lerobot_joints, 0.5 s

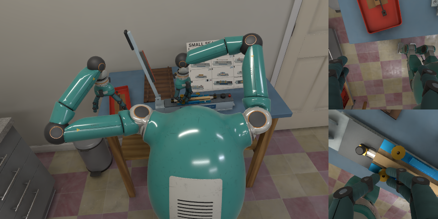R joints 157 37 -97 107 127 -71 140, 357 67 92, -1 1 -100, 66 -75 -2, 10, tips 0 -15 144, 12 13 146, -12 13 146. L joints 126 147 -54 136 -45 115 -60, 183 403 174, 0 0 -100, 0 -100 0, 126, tips 0 75 145, 12 -74 147, -12 -74 147. Torso joints 352. Base. Camera -548 11 826, 74 13 -66, 11 -99 -8
{"right_j1.pos": 157.3, "right_j2.pos": 36.9, "right_j3.pos": -97.2, "right_j4.pos": 106.8, "right_j5.pos": 127.1, "right_j6.pos": -70.7, "right_j7.pos": 140.1, "right_grip.pos": 8, "right_thumb_x.pos": 0.0, "right_thumb_y.pos": -14.6, "right_thumb_z.pos": 144.3, "right_index_x.pos": 11.5, "right_index_y.pos": 12.7, "right_index_z.pos": 146.2, "right_middle_x.pos": -11.5, "right_middle_y.pos": 13.1, "right_middle_z.pos": 146.5, "left_j1.pos": 126.4, "left_j2.pos": 146.6, "left_j3.pos": -53.9, "left_j4.pos": 136.3, "left_j5.pos": -44.6, "left_j6.pos": 115.4, "left_j7.pos": -60.3, "left_grip.pos": 100, "left_thumb_x.pos": 0.0, "left_thumb_y.pos": 75.1, "left_thumb_z.pos": 145.5, "left_index_x.pos": 11.5, "left_index_y.pos": -74.0, "left_index_z.pos": 146.6, "left_middle_x.pos": -11.5, "left_middle_y.pos": -74.0, "left_middle_z.pos": 146.6, "t1.pos": 351.6, "forward.pos": 0.0, "left.pos": 0.0, "turn_left.pos": 0.0}

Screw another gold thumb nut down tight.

{"right_j1.pos": 151.3, "right_j2.pos": 37.3, "right_j3.pos": -89.8, "right_j4.pos": 106.4, "right_j5.pos": 122.5, "right_j6.pos": -76.8, "right_j7.pos": 119.5, "right_grip.pos": 17, "right_thumb_x.pos": 0.0, "right_thumb_y.pos": -20.1, "right_thumb_z.pos": 145.7, "right_index_x.pos": 11.5, "right_index_y.pos": 18.5, "right_index_z.pos": 146.8, "right_middle_x.pos": -11.5, "right_middle_y.pos": 19.2, "right_middle_z.pos": 147.0, "left_j1.pos": 126.4, "left_j2.pos": 146.7, "left_j3.pos": -54.2, "left_j4.pos": 136.4, "left_j5.pos": -44.8, "left_j6.pos": 115.2, "left_j7.pos": -60.4, "left_grip.pos": 100, "left_thumb_x.pos": 0.0, "left_thumb_y.pos": 75.1, "left_thumb_z.pos": 145.5, "left_index_x.pos": 11.5, "left_index_y.pos": -74.0, "left_index_z.pos": 146.6, "left_middle_x.pos": -11.5, "left_middle_y.pos": -74.0, "left_middle_z.pos": 146.6, "t1.pos": 352.8, "forward.pos": -0.1, "left.pos": 0.1, "turn_left.pos": 0.0}
